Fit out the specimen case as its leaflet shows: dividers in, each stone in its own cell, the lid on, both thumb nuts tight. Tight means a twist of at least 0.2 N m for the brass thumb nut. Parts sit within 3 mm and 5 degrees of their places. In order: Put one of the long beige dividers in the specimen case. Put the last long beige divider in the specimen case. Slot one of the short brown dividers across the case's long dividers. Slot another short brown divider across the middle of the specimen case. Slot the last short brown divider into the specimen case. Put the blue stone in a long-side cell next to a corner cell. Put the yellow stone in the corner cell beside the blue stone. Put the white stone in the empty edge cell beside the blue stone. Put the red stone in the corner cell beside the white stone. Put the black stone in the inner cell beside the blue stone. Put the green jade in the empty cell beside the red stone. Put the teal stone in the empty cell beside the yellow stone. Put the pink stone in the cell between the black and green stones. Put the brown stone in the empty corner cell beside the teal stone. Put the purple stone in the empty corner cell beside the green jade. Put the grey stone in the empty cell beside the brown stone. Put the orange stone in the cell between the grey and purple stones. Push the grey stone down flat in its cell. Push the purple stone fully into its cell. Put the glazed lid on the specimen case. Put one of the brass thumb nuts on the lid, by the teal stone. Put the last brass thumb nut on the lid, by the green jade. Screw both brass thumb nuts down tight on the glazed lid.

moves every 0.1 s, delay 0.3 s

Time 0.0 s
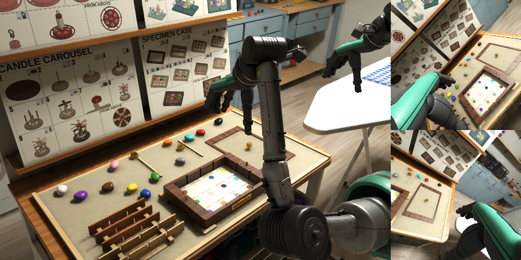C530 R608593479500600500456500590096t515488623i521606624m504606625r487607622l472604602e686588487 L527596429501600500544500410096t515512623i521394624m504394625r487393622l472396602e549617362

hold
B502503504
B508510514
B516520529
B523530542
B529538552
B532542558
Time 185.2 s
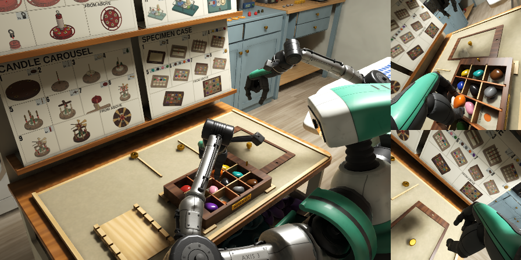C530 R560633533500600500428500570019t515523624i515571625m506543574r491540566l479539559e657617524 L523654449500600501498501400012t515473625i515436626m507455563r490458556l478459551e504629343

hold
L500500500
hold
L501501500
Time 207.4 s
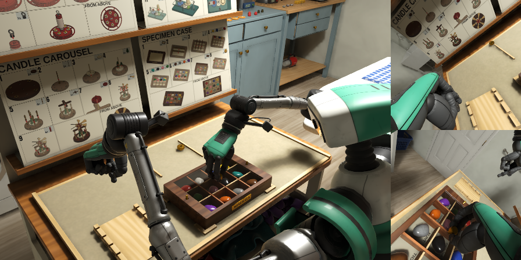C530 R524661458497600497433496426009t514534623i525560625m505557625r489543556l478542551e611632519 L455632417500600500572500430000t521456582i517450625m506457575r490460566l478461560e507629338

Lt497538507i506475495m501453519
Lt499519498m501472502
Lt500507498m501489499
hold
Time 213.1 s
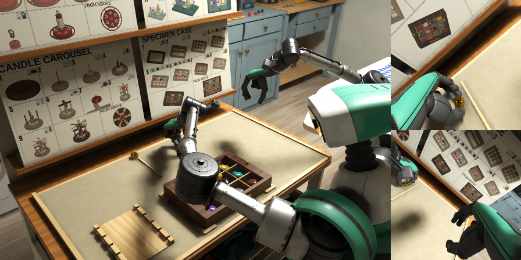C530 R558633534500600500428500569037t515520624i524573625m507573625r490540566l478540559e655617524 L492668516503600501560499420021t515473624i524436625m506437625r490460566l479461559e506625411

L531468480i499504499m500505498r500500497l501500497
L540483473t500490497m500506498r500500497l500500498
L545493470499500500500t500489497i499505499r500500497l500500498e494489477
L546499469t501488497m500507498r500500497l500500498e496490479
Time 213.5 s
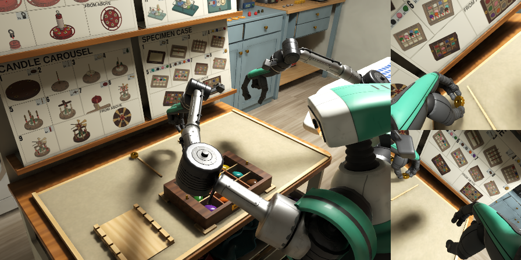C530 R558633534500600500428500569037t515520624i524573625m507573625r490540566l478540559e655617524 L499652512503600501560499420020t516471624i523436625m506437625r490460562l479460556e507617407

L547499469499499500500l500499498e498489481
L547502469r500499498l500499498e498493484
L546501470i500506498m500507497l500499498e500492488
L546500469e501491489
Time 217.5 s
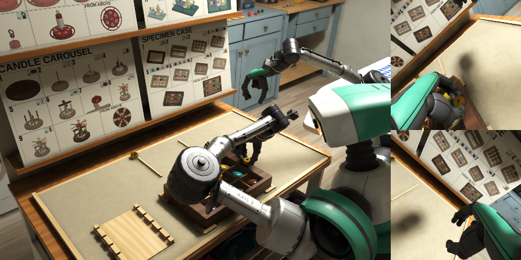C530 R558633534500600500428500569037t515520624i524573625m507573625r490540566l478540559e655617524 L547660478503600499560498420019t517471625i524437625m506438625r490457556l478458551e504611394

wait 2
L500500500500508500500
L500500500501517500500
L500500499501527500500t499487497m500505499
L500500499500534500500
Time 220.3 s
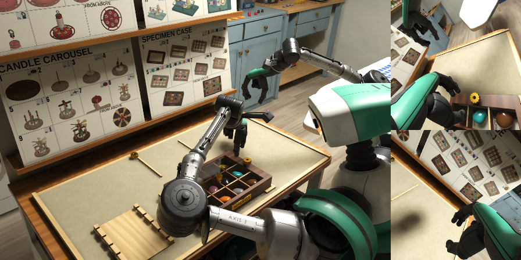C530 R558633534500600500428500569037t515520624i524573625m507573625r490540566l478540559e655617524 L534650482503600500477501403037t515479625i524428625m506427626r490459561l479461557e498624382

L445499512501486501500r500500502e501497502
L445499512500487501500r500500502l501500501
L446499513500487501500
L446500513500486501500r500499501
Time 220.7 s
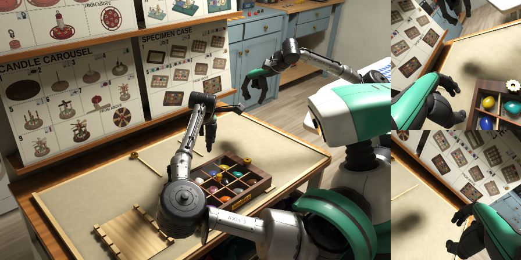C530 R558633534500600500428500569037t515520624i524573625m507573625r490540566l478540559e655617524 L511650488503600500497500400037t515480625i524428625m506427626r490461564l478461559e498624383

L446499513500486501500
L445499513500486501500e504497520
L446499513501487501500e505497523
L446499513501487501500e507498528
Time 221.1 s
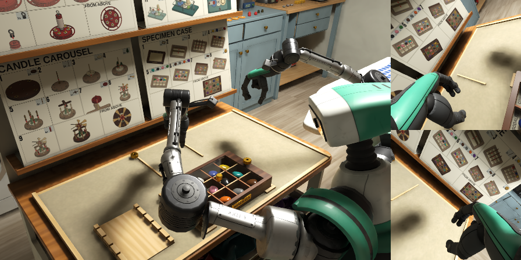C530 R558633534500600500428500569037t515520624i524573625m507573625r490540566l478540559e655616524 L488650493503600499516499401037t515480625i524428625m506427626r490460566l479461560e499624389

L446502513500486501500e511498533
L448509512500486502500
L458522510500487502500
L470532508501488501500
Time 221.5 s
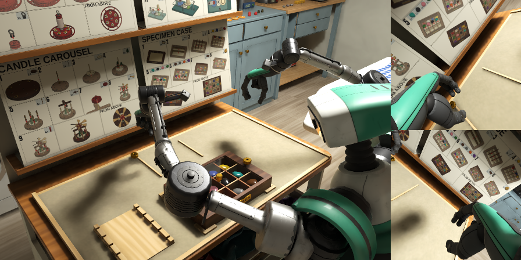C530 R558633534500600500428500569037t515520624i524573625m507573625r490540566l478540559e655617524 L468651498504600500532499405037t515480625i524428625m506427626r490460566l479461560e501623397

L483532505501490501500
L487534501499492501500m499490502
L488533501m500485503
L489530502m499482503
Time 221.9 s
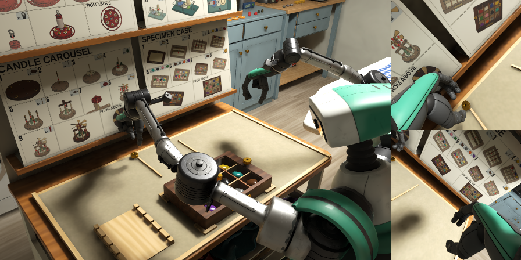C530 R560632533499600500428499569037t515520624i524573625m507573625r490540566l478540559e655617524 L455657502501600503549502413032t515480625i524428625m507439623r490460566l479461560e505626409

Lm499479504
Lm498476504
L491526501m497474504
L499515495495499496500t500501500i500498500m497470503
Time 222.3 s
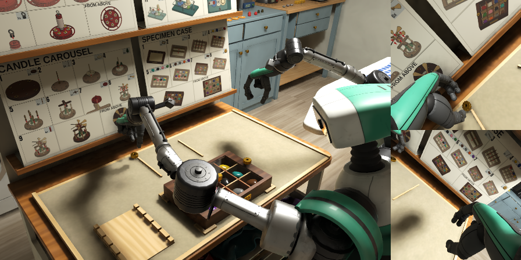C530 R560632532499600500428499569037t515520624i524573625m507573625r490540566l478540559e655617524 L454658502497600507551508414031t515480625i524428625m508440622r490460566l479461560e503628405

R492506505 L493508505499500499500t500497500i500502500m496474503
Lm495481501
R497501503 Lm494479501
Lm495473502
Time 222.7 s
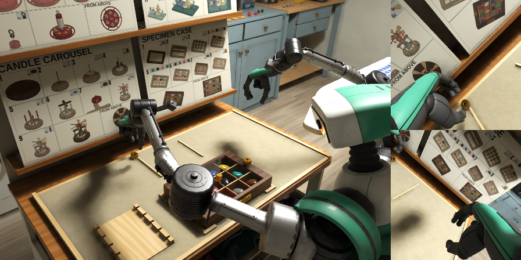C530 R559633533500600500428500569037t515520624i524573625m507573625r490540566l478540559e655617524 L455659501495599509550511414035t515480625i524427625m507432625r490460566l479461560e500628400

Lm495472502
L492506502m496470502
L498505497m496469502
L501504493498496497500m496469501
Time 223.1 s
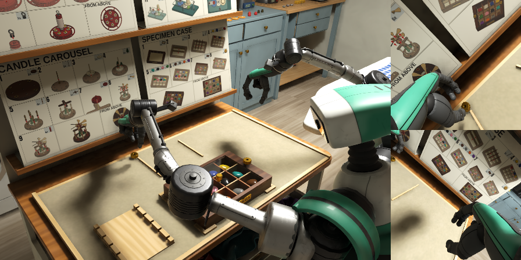C530 R559632533499600500428499569037t515520624i524573625m507573625r490540566l478540559e655617524 L455659502495599509549511414029t515477625i524429625m506437624r490460566l479461560e501628401

L500504494500492496500
L498504497502486496500m497482499
L497507498503479495500m497488500
L496510498504473494500m498493500e501495500
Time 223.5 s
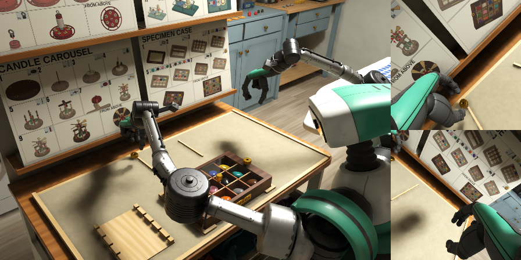C530 R559633534500600500428500570037t515520624i524573625m507573625r490540566l478540559e655617524 L457660500496599509553510416038t515477625i524429625m505419626r490460566l479461560e499628397

L495513499505471494500m498498500e502495502
L496512500506470494500m500504500e502497507
L495511501506470494500m501508500e503499512
R500501500 L495508502506471495500m503514500e504499515
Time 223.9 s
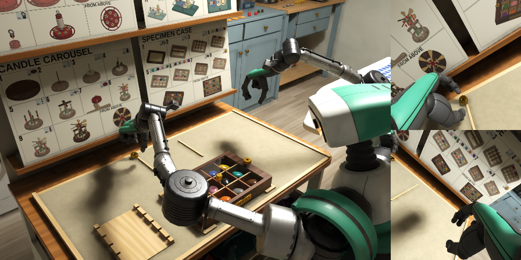C530 R558633534500600500428500569037t515520624i524573625m507573625r490540566l478540559e655617524 L456662499498599514575511435041t515477625i524430625m504412627r490460566l479461560e499627395

L494505503506471496500m503513499e506499518
L494505502506471496500m502510499e507501520
L495505503506473496500e508501521
L495505502505477497500
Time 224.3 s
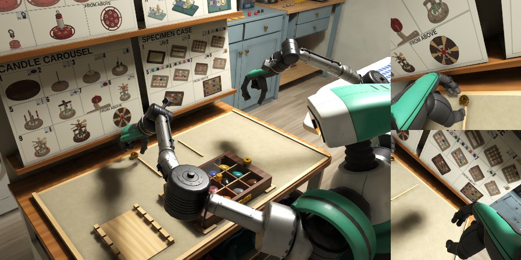C530 R558633534500600500428500569037t515520624i524573625m507573625r490540566l478540559e655617524 L453666500498597523597508478035t515477625i524430625m506424626r490460566l479461560e501626400

L496504502504482498500
L497502501502488499500
L499501500
L500501500500499500500
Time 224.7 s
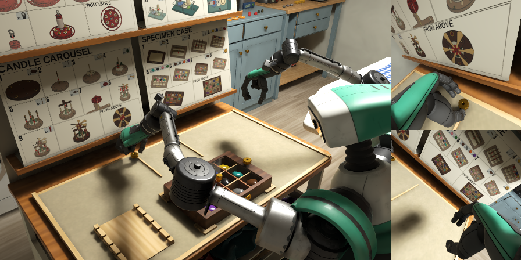C530 R558633534500600500428500569037t515520624i524573625m507573625r490540566l478540559e655617524 L451668501494596529599503511032t515477625i524430625m507429626r490460566l479461560e504627408

hold
L500500500
L501500500
L503502500502501502500
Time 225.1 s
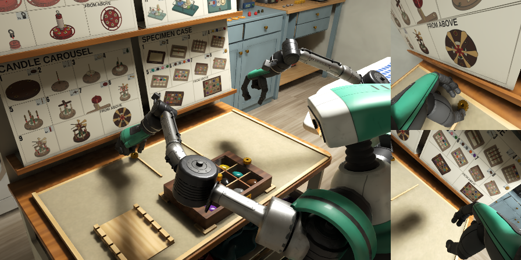C530 R558633534500600500428500569037t515520624i524573625m507573625r490540566l478540559e655617524 L450668501493595529599503516032t515477625i524430625m507429626r490460566l479461560e505627409

L504503500503501503500
L505504499503501502500
L503505501
L501506501
L500506502
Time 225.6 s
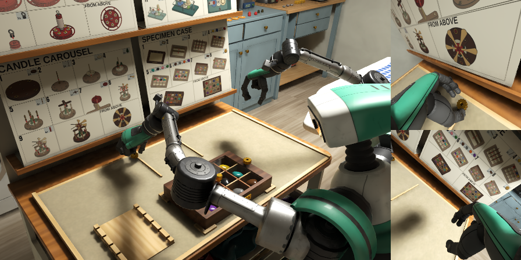C530 R558633534500600500428500569037t515520624i524573625m507573625r490540566l478540559e655617524 L452669501490594532599505515032t515477625i524430625m507429626r490460566l479461560e503628407

L499505502
L499505502500501501500
L500504501
L500503501500500500500
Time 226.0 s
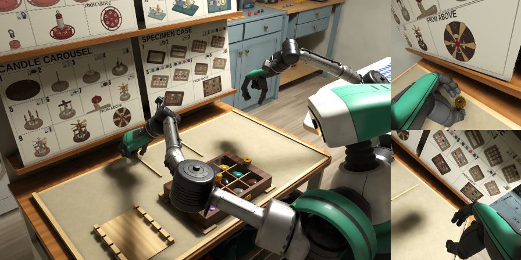C530 R558633534500600500428500569037t515520624i524573625m507573625r490540566l478540559e655617524 L452672502491594532599505515032t515477625i524430625m507429626r490460566l479461560e503629407

L500501500
hold
hold
Rt500502500i500498500m500498500 L500500500t500498500i500502501m500504500
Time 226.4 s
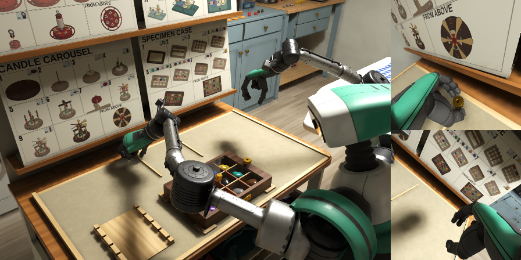C530 R558633534500600500428500569037t515520624i524573625m507573625r490540566l478540559e655617524 L452673503490594532599505514033t515477625i524430625m507429626r490460566l479461560e503629407

Ri500499500m500499500r500500499 Lt500495500i500504501m500506500
Rt500507500i499497500m500497500r500501498l501500498 Li500505500
Rt500499500i500501500m499500500r500501500l501500500 Lt500495500i500507500m500506500
Rt500504500i500498500m500498500r500500499l501500500 Lt500495500i500507500m500507500
Rt500498500i500500501m500500501r500500501 Lt500500499i500504500m499507499
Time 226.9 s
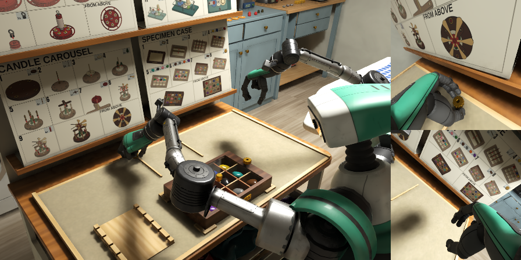C530 R558633534500600500428500569033t515523624i524571625m507572625r490540565l478540559e655617524 L452673502490594532599505515026t515473625i524433626m507433626r490460566l479461560e503629407

Lt500498499i499503499m499503498
R500500499500499500500 Lt501492498i499505498m499504498r500500499l500500499
R499502491500496500500 L501499500t501486497i499506498m500505498r500500497l500500497
R497505480500492500500 L501496499t502484496i499507498m500506498
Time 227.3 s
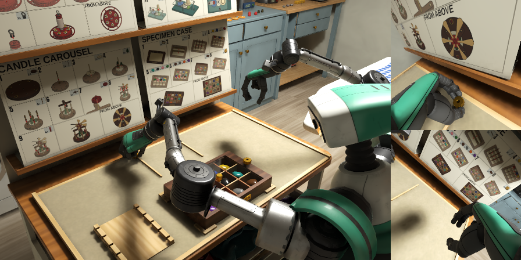C530 R558633534500600500428500569032t515524624i523571626m506571626r490540566l479540559e655617524 L452673502490594532599505515022t515474625i524437626m506436626r490460566l479461560e503629408

R494510467500486500500 L504488496r500500497
R493513458500481499500 L508479491t501490497i499505498m500505498r500500497l501500498
R493514451500479499500e497501501 L515469483500502500500l501499498e495482477
R492514449500478500500e496501501 L522463475500505500500i499506498r500500497l501499498
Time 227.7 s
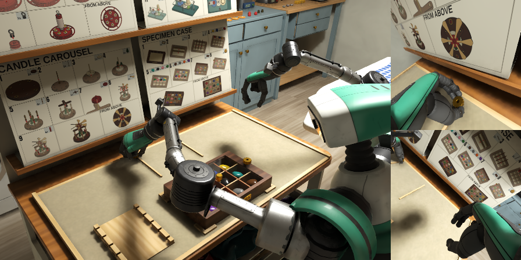C530 R557636527500600500421500561033t515523624i523571626m506571626r490540566l479540559e655618525 L452671502490594532599505514020t515471624i524437626m506436626r490460563l479460557e503629407

R492515448500478500500e491501501 L527463468500510500500t502488497r500500497l500500498
R492515449500478500500e487502501 L530469463500514500500t502486497i499507499m499506498l500500498
R492515449500477500500e485502501 L531480458500516500500i498507498r500499497l500500498
R492517450499477499500e482503501 L532491455499516499500l500499498
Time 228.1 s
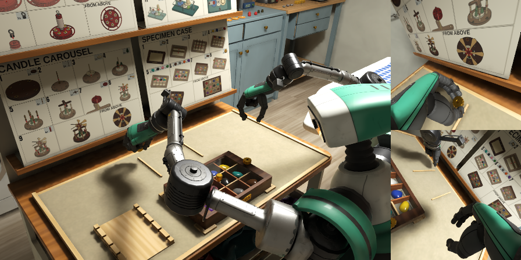C530 R553642506501600500406501534033t515523624i523571626m506571626r490540566l479540559e653619525 L460658493492594533600506508020t515472624i524437625m507436626r491460560l479460554e500621394

R492519454499479499500 L533496453499516499500
R493521460500481500500 L533499453500516499500t502486496r499499499l500499499
R496521474500486500500 L533500453500516499500
R498518487500491500500 L533501453499516499500
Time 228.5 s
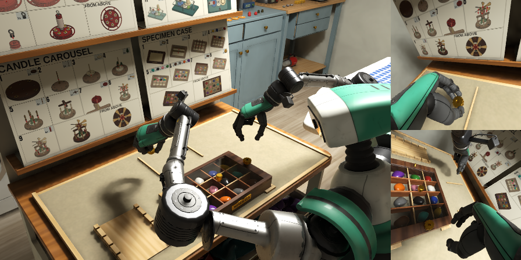C530 R549649486502600501400502502033t515523624i523571626m506571626r490540566l479540559e645619526 L473652475499594534599506485020t515471624i523437626m506436626r491459557l479459552e498622370

R500511496 L534501453499516499500r500498499
L534501453499516499500
L532502454499516499500
L529505458500515499500
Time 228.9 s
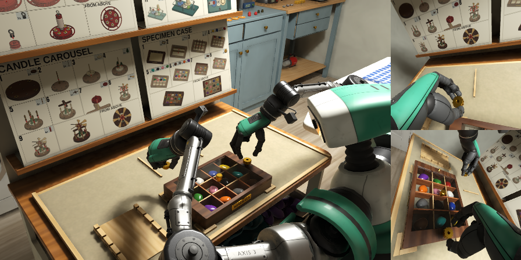C530 R547656479502600501401502487033t515523624i523571626m506571626r490540566l479540559e642623526 L487652455507594534593506464019t515471624i523437626m506436626r490458556l478458551e503629346

L521510470500511499500
L512513483499507499500
L505509493
L502504498t501491498i500506499m501504499
